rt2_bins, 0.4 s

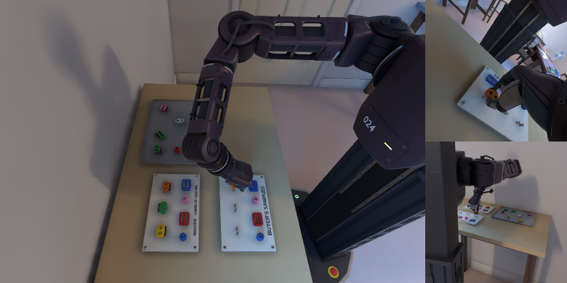R 393 -53 50, 0 0 -100, -97 23 0, 11, tips 14 23 104, 13 54 105, 6 38 53, -9 36 47, -18 35 43. Base. Camera 555 218 622, -18 -58 -79, -97 23 5

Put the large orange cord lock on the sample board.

0 128 129 128 128 128 129 255 128 128 128 128 128 128 128 128 128 128 128 128 128 128 128 128 128 128
